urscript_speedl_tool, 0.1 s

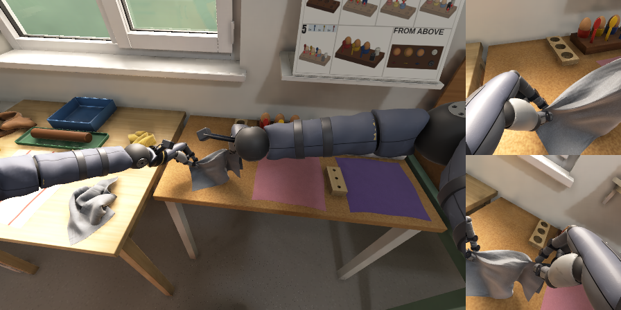R 0 447 454, -19 96 23, 10 -21 97, 0, tips 18 42 123, 21 57 126, 6 43 74, -10 40 66, -21 39 60. L -136 563 500, 60 80 -2, -10 5 -99, 0, tips 15 -39 125, 16 -53 126, 6 -45 63, -10 -43 56, -22 -42 51. Base. Head 6 46. Camera 618, 0 72 69, 100 0 0

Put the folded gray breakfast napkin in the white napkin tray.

speedl(in_tool([0.000, 0.000, 0.000, 0.00, 0.00, 0.00]), a=5) # right
rq_move(255) # right
set_thumb([0.000, 0.000, 0.000]) # right
set_index([0.000, 0.000, 0.000]) # right
set_middle([0.000, 0.000, 0.000]) # right
set_ring([0.000, 0.000, 0.000]) # right
set_little([0.000, 0.000, 0.000]) # right
speedl(in_tool([-0.005, 0.004, -0.076, 0.06, -0.30, 0.05]), a=5) # left
rq_move(254) # left
set_thumb([0.000, 0.000, 0.000]) # left
set_index([0.000, 0.000, 0.000]) # left
set_middle([0.000, 0.000, 0.000]) # left
set_ring([0.000, 0.000, 0.000]) # left
set_little([0.000, 0.000, 0.000]) # left
set_base([0.000, 0.000, 0.00])
set_head([0.00, 0.00])
